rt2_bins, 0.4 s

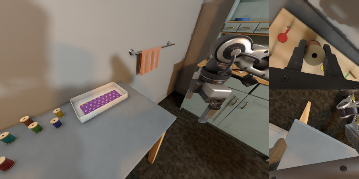R 330 -275 162, 0 0 -100, -97 23 0, 108. L 242 776 84, 13 25 -96, 89 -45 0, 30. Base. Camera 126 -12 422, 79 -11 -60, -14 -99 0

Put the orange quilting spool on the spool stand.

0 128 128 128 128 128 128 5 128 127 126 128 128 128 195 128 128 128
